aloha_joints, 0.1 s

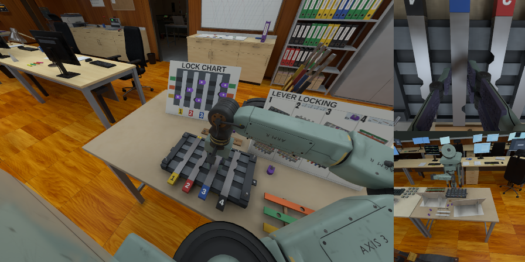R joints 53 104 -74 137 -69 90 -95, 521 98 61, 0 0 -100, -1 100 0, 26. Torso joints 619. Base. Camera 231 37 514, 65 32 -68, 44 -90 0
[0.929, 1.815, -1.297, 2.390, -1.204, 1.576, -1.653, 0.21, 0.619, 0.000, 0.000, 0.000]

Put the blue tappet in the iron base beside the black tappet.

[0.877, 1.856, -1.325, 2.375, -1.203, 1.600, -1.622, 0.12, 0.619, 0.000, 0.000, 0.000]
